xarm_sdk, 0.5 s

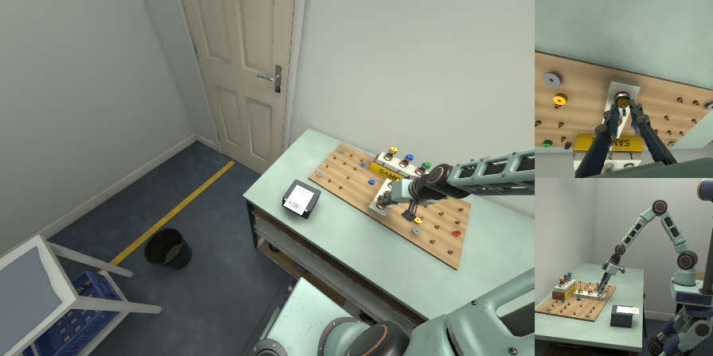R 546 34 76, 35 15 -93, -42 91 0, 22. Base. Camera -20 181 672, 50 38 -78, 61 -80 0
arm.set_servo_cartesian([546.3, 34.4, 76.0, -179.7, 22.3, -155.2])
arm.set_gripper_position(138)
base.move(0.0, 0.0, 0.0)

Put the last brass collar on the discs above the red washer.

arm.set_servo_cartesian([546.1, 34.3, 75.9, -179.8, 22.2, -155.3])
arm.set_gripper_position(207)
